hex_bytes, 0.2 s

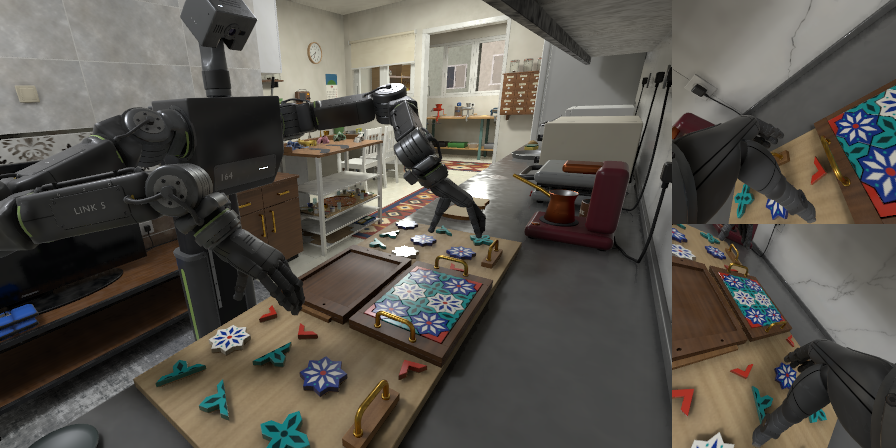R -117 277 448, 0 100 6, 98 1 -22, 81, tips 13 -10 103, 18 89 104, 3 90 105, -11 90 102, -24 88 86. L 249 282 697, 0 100 0, -93 0 38, 81, tips 13 10 103, 18 -89 104, 3 -90 105, -11 -90 102, -24 -88 86. Base. Camera 1294, -2 34 94, 100 5 0

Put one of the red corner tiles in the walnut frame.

9448D981F7F47906AE0008008008008008008008008008008008008008008008007FC7FD802800800800000800800800800800800800800800800800800800800800800800800
